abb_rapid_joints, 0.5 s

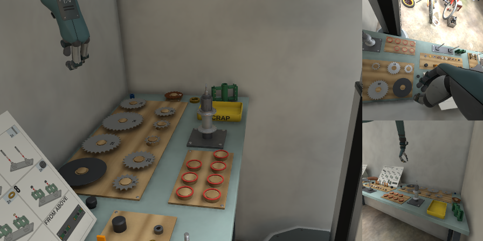R joints -30 66 60 54 -111, 626 288 339, 47 -38 -80, -62 50 -60, 14, tips 15 32 124, 24 61 126, 6 62 125. Torso joints 927. Base. Camera 225 951 533, 22 -87 -44, -97 -22 -5
MoveAbsJ [-30.2,65.8,59.7,54.4,-111.0], vmax, fine, tool0;
g_MoveTo 14.3;
Set_thumb [15.3,32.1,124.4];
Set_index [23.8,61.4,125.5];
Set_middle [6.2,61.5,125.1];
Set_torso [926.8];
Set_base [0.0,0.0,0.0];

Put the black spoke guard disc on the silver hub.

MoveAbsJ [-30.3,65.5,59.6,54.7,-110.9], vmax, fine, tool0;
g_MoveTo 14.1;
Set_thumb [15.3,32.2,124.4];
Set_index [23.9,61.9,125.0];
Set_middle [7.0,61.8,125.6];
Set_torso [877.9];
Set_base [-0.2,0.0,0.0];
